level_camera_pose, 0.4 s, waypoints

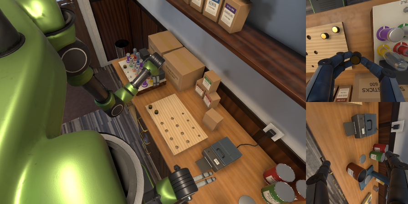R 177 789 136, 64 73 24, 69 -68 26, 126, tips 0 -75 146, 12 74 147, -12 74 147. L -3 839 779, 2 100 -7, -23 8 97, 15, tips 0 15 144, 12 -18 147, -12 -16 146. Base. Camera 996, -2 81 59, 100 2 0
R544697284564573524569432526126t500500500i500500500m500500500 L499710445502600493477508597015t500500500i500500500m500500500 B500500500

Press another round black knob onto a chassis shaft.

L478706465502600493477507597001t500476487i500525489m500521490
